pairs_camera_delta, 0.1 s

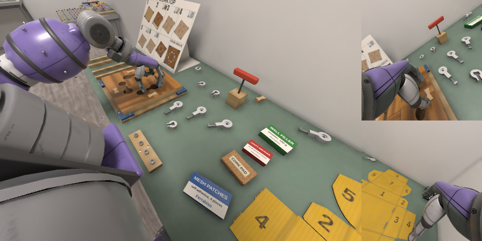R 386 296 -131, 0 65 76, 89 -34 30, 96, tips 15 -12 123, 21 106 124, 4 106 125, -13 107 122. L -109 -127 509, 1 67 74, -79 46 -40, 46, tips 15 -16 125, 24 -77 125, 6 -77 126, -10 -40 66. Base. Head 53 49. Camera 379, 0 -66 -76

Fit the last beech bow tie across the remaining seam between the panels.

R: thumb thumb_x=+0 thumb_y=+0 thumb_z=+0 index index_x=+0 index_y=+0 index_z=+0 middle middle_x=+0 middle_y=+0 middle_z=+0 ring ring_x=+0 ring_y=+0 ring_z=+0 | L: position x=+0 y=-3 z=-3 grip=-3 thumb thumb_x=+0 thumb_y=-3 thumb_z=+0 index index_x=+0 index_y=+3 index_z=+0 middle middle_x=+0 middle_y=+3 middle_z=+0 ring ring_x=+0 ring_y=+0 ring_z=+0 | base forward=+0 left=+0 turn_left=+0.0 | head pan=-0.1 tilt=+0.0
